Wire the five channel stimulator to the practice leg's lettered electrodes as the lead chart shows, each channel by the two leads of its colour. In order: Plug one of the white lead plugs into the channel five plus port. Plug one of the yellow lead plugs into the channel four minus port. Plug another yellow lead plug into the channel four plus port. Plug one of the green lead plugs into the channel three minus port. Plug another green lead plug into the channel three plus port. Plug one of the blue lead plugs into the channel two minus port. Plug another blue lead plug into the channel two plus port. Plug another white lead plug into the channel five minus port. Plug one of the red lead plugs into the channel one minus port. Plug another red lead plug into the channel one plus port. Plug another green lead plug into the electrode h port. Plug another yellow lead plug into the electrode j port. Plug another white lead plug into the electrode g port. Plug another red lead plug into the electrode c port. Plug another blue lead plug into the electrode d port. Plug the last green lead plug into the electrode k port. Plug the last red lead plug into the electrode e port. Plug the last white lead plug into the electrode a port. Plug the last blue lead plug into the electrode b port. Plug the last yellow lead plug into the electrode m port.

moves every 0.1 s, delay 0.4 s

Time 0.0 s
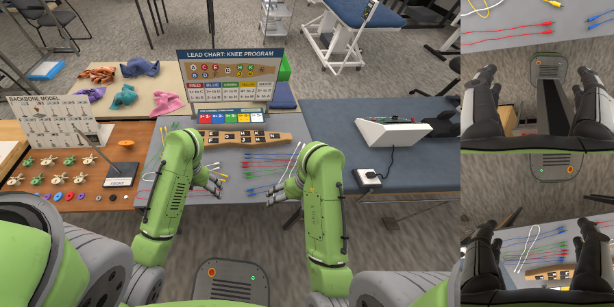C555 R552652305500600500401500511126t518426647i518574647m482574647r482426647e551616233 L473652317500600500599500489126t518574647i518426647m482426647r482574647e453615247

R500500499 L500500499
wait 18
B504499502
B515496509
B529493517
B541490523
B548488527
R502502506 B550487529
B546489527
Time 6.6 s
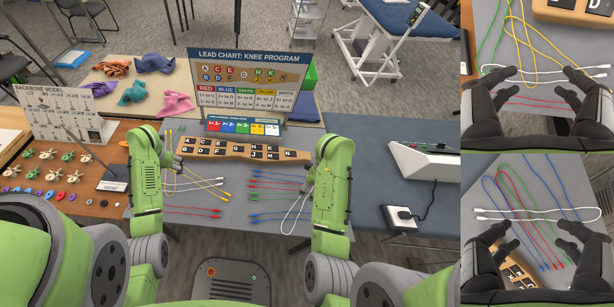C555 R581665325514599503445511417069t518452647i518537640m482537640r482463640e554619249 L435668348500598520600500503069t518548647i518463639m482463639r482537639e451625261

R526510510495471494500t500510493i500495500m500495500r500505500 L497501501t500490493i500505500m500505500r500495500
R522509508496479495500t500508497i500495500m500495500r500505500 Lt500492497i500505500m500505500r500495500
R518508507498486496500t500507499 Lt500493499
R510506503499492498500t500506500 L500499499t500494500
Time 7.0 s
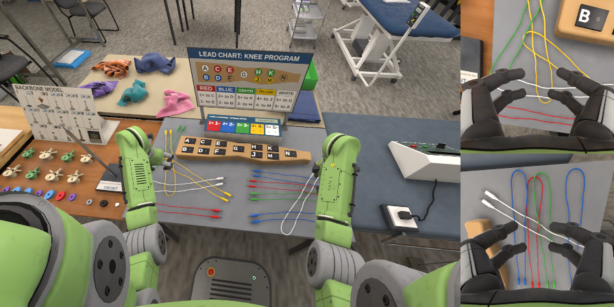C555 R594669331520598505495506400043t518465636i518524631m482524631r482476631e557619255 L424673354499597525600500507043t518535635i518476631m482476631r482524631e448626266

R503502500t500505500 Lt500495500
Rt500505500 Lt500495500
Rt500502499i500497499m500497499r500503499 Lt500498499i500503499m500503499r500497499
Rt500504497i500491496m500491496r500508496 Lt500495497i500509496m500509496r500491496
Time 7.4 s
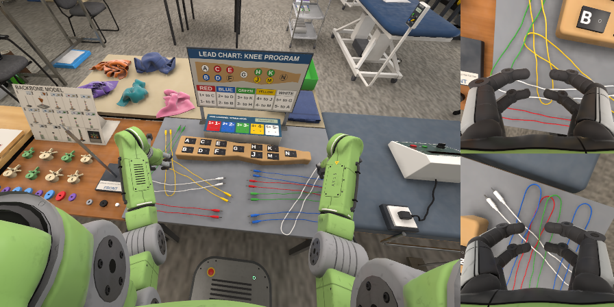C555 R603673335525597505523500403026t518476631i518518631m482518631r482482631e560619259 L424673354498597525600500507026t518524631i518482631m482482631r482518631e448627266

Rt500501500i500501500m500501500r500499500 Lt500499500i500499500m500499500r500501500
Ri500503501m500503501 Li500497501m500497501r500503501
L500499499
Rr500498501 Lr500502501
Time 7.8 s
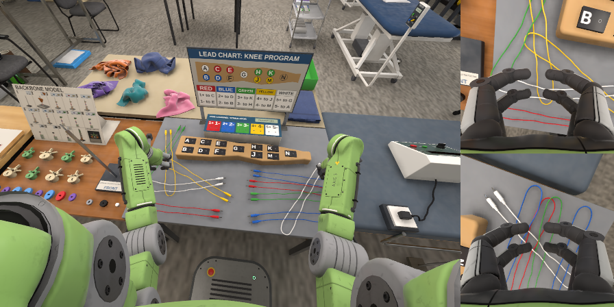C555 R603673335525597506524500403019t518481630i518516630m482516630r482484630e560619260 L424673354498597525600500507019t518519630i518484630m482484630r482516630e448627266

hold
hold
R492493505502503500500 L503491499500496500500
R483487511503507501500 L505484499498492499500
R473486513505516503500 L508485499496484498500
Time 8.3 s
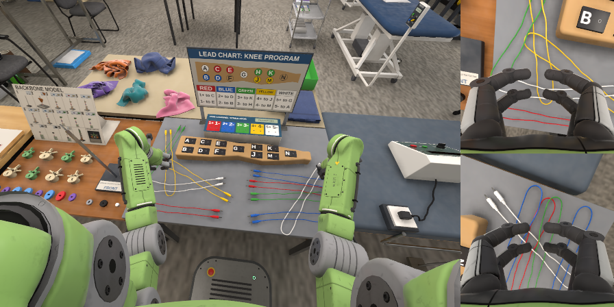C555 R603673335525597506524500403019t518482631i518517630m482517630r482483630e560619260 L424673354498597525600500507019t518518630i518483630m482483630r482517630e448627266

R465490512507525505500 L510491499495477497500
R460493510508531506500 L512497499494472496500
R459494508508534506500 L513500499493469495500
R459495505508536506500 L513503500492468495500
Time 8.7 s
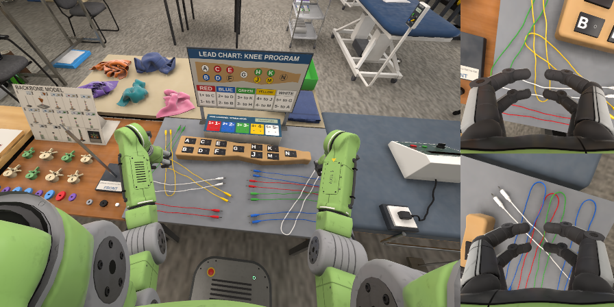C555 R598670338524597507517503401019t518482631i518517630m482517630r482482631e559619261 L425669354497597524599499515019t518518630i518483630m482483630r482517630e448626267

R460497503508536507500 L513505500492469495500
R461498503507536507500 L512506499493471495500
R460498502506536507500 L511507499494475496500
R460498501506537507500 L509509499496481497500
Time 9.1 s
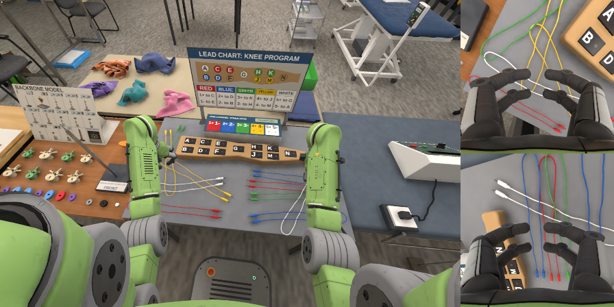C555 R581667343520598508470514405019t518482631i518517630m482517630r482482631e556619263 L430668354495599513584497555019t518518630i518483630m482483630r482517630e448624271

R461499500505537507500 L507509499497487498500
R461499499505537507500e492502504 L504505498499493499500
R461499499504536507500
R461500497503536507500
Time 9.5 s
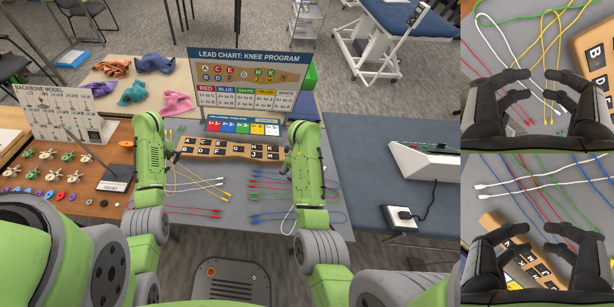C555 R564666344516598508426518436019t518482631i518517630m482517630r482482631e553622263 L436671354499600502555499583019t518518630i518483630m482483630r482517630e449623277

R462500497503537507500
R462501496503537506500
R461501496502537506500
R461501494501537506500
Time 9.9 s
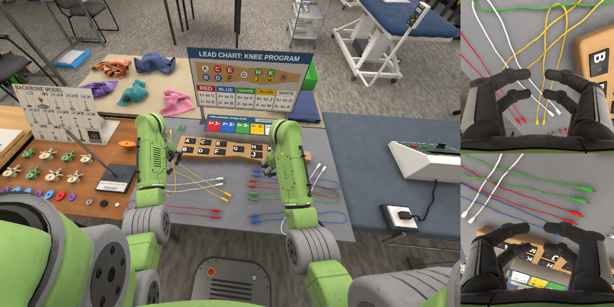C555 R547666344511599507402512484019t518482631i518517630m482517630r482482631e549624265 L437674353500600500548500588019t518518630i518483630m482483630r482517630e449624278

R461501493500537505500
R461501492500537505500
R460502491500537505500
R459502489500537504500
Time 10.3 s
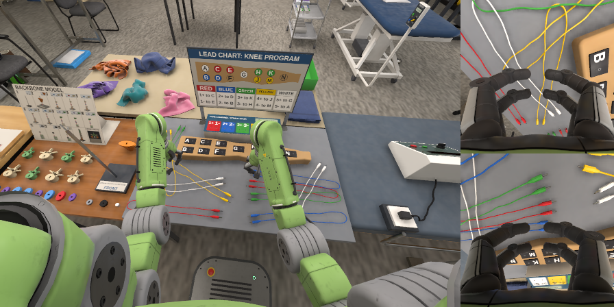C555 R530667343507600506408504538019t518482631i518517630m482517630r482482631e545626267 L437674353500600500548500588019t518518630i518483630m482483630r482517630e449624278

R459503488499537504500
R461504486499534503500
R464505485499529503500
R472506484499519502500
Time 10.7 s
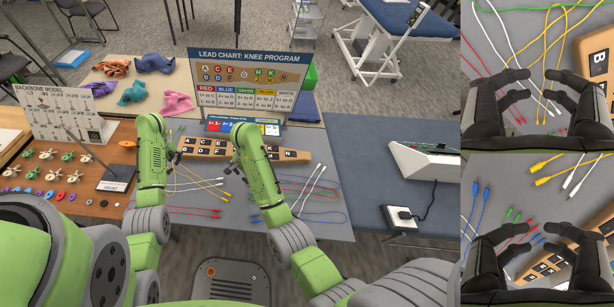C555 R513668339504600503441500580019t518482631i518517630m482517630r482482631e539629269 L437674353500600500548500588019t518518630i518483630m482483630r482517630e449624278

R480506484499509502500e495502494
R490503489e499499496 Le500507503
R497500495
hold
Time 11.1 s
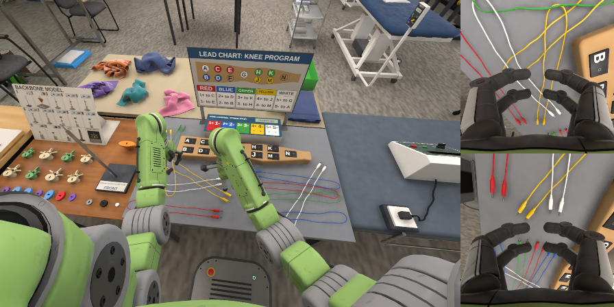C555 R497670334501600501483500598019t518482631i518517630m482517630r482482631e534631270 L437674353500600500548500588019t518518630i518483630m482483630r482517630e449624278

R501499500 L501499500
hold
hold
hold
